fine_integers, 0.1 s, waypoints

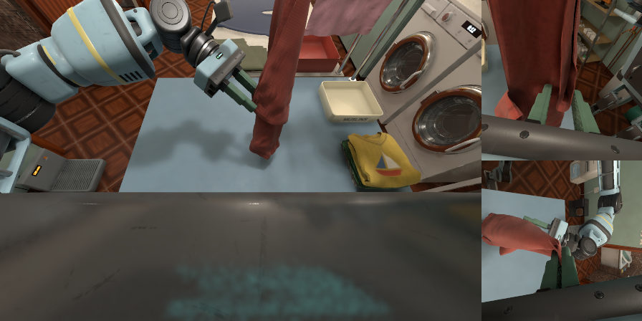R 487 -74 1267, -20 67 -71, -18 69 70, 3. L 446 -31 1060, -44 -77 -47, -87 50 0, 30. Base. Head 0 63. Camera 166 0 1316, 45 0 -89, 0 -100 0
48651,-7450,126683,3730,-27793,-11357,262,44581,-3128,105997,10608,-18408,6424,3025,0,0,0,-7,11007

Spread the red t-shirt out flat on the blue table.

48681,-7472,126707,3587,-27854,-11396,0,44450,-3283,105870,10609,-18412,6433,2095,-21,8,0,27,10985
